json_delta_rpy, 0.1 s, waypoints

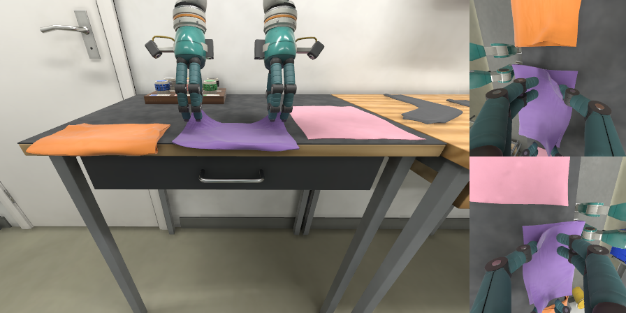R 566 -84 839, -27 0 -96, -96 -4 27, 28, tips 0 -23 146, 12 22 147, -12 22 147. L 567 83 839, -26 0 -97, 97 0 -26, 29, tips 0 24 146, 12 -22 147, -12 -23 147. Base. Head 0 29. Camera 188 0 943, 88 0 -48, 0 -100 0

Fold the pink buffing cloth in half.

{"right": {"position": {"x": -0.4, "y": -0.7, "z": 11.9}, "rotation": {"roll": -0.2, "pitch": -0.8, "yaw": 0.1}, "grip": 0.32, "thumb": {"thumb_x": 0.0, "thumb_y": -6.1, "thumb_z": 0.0}, "index": {"index_x": 0.0, "index_y": 6.5, "index_z": 0.0}, "middle": {"middle_x": 0.0, "middle_y": 6.0, "middle_z": 0.0}}, "left": {"position": {"x": -0.8, "y": -0.2, "z": 12.3}, "rotation": {"roll": 0.0, "pitch": -0.3, "yaw": 0.1}, "grip": 0.33, "thumb": {"thumb_x": 0.0, "thumb_y": 4.8, "thumb_z": 0.0}, "index": {"index_x": 0.0, "index_y": -6.1, "index_z": 0.0}, "middle": {"middle_x": 0.0, "middle_y": -4.8, "middle_z": 0.0}}, "base": {"forward": 0.0, "left": -0.4, "turn_left": 0.0}, "head": {"pan": -0.1, "tilt": 0.0}}
